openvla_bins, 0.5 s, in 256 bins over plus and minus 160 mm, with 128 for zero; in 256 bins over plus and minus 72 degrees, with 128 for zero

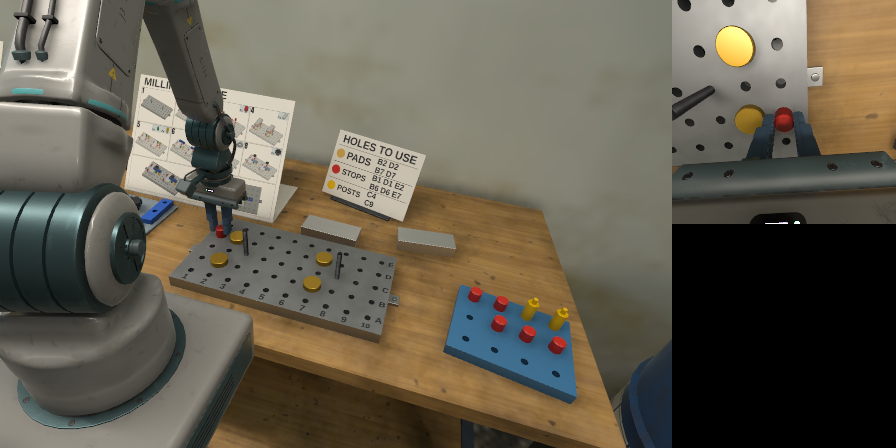R -255 6 817, -10 81 59, -96 -23 15, 22. Base. Camera 552, 9 -81 -58

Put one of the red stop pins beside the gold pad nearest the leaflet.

128 128 129 128 128 128 73 128 128 128
